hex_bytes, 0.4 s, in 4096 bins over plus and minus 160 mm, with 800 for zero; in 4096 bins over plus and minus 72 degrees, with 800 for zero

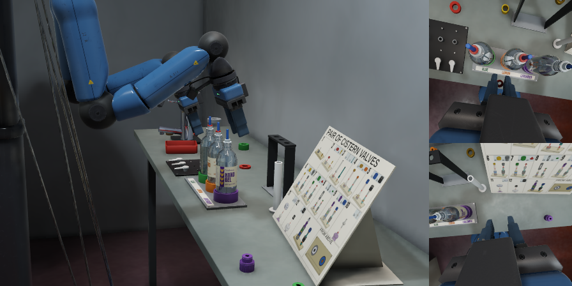R 70 291 1421, 32 94 11, 32 0 -95, 32. L -48 363 1753, 33 94 9, 26 0 -97, 16. Base. Camera 1383, 0 23 97, 100 -2 0

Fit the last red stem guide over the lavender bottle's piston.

800800800800800800A7FA44BCB692800800800E4C800800800
